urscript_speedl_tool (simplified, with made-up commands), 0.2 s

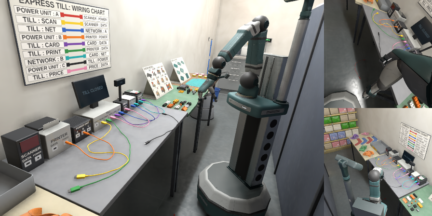R 282 376 1101, 24 97 -4, -93 22 -28, 71, tips 15 -12 123, 16 106 124, 6 43 75. Base. Camera 1343, 2 36 93, 100 -5 0

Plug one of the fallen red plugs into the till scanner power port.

speedl(in_tool([-0.010, 0.022, 0.100, 0.00, 0.00, 0.00]), a=5)
rq_move(66)
set_thumb([0.000, 0.000, 0.000])
set_index([0.000, 0.000, 0.000])
set_middle([0.000, 0.000, 0.000])
set_base([0.000, 0.000, 0.00])
